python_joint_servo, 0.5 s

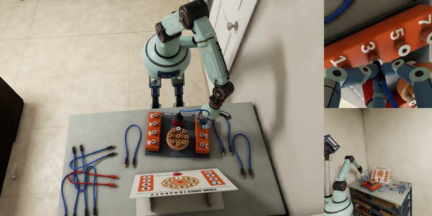R joints -23 27 98 -28 47 101, 499 134 100, 17 -25 -95, 49 -82 30, 6, tips 0 -8 143, 10 7 144, -11 8 144. Torso joints 272. Base. Camera 1010 -122 1213, -49 4 -87, 8 100 0
arm.servo_j([-0.396, 0.471, 1.714, -0.488, 0.823, 1.756])
arm.gripper.move(0.006)
arm.move_thumb(0.000, -0.008, 0.143)
arm.move_index(0.010, 0.007, 0.144)
arm.move_middle(-0.011, 0.008, 0.144)
torso.move(0.272)
base.move(0.000, 0.000, 0.000)

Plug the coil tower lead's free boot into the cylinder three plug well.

arm.servo_j([-0.392, 0.473, 1.710, -0.480, 0.829, 1.745])
arm.gripper.move(0.000)
arm.move_thumb(0.000, 0.000, 0.138)
arm.move_index(-0.002, 0.000, 0.137)
arm.move_middle(0.001, 0.000, 0.137)
